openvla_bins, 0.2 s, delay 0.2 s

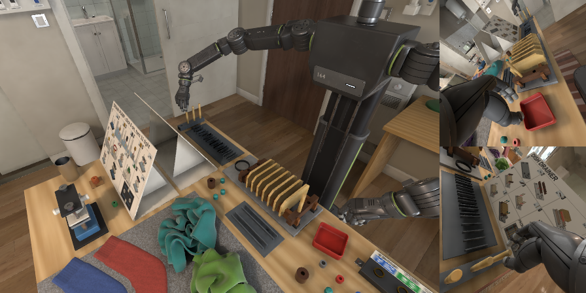R -179 -203 1211, 2 77 64, -25 63 -74, 19, tips 12 24 104, 20 55 105, 5 56 105, -9 34 55, -18 33 50. L 381 211 652, 2 76 65, 91 25 -32, 25, tips 13 -21 105, 20 -57 106, 6 -58 105, -9 -34 55, -18 -32 50. Base. Camera 734, -2 -76 -65

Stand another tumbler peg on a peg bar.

128 128 128 128 128 128 61 128 128 128 128 128 128 128 128 128 128 128 128 128 128 128 128 128 128 128 128 128 78 128 128 128 128 128 128 128 128 128 128 128 128 128 128 128 128 128 128
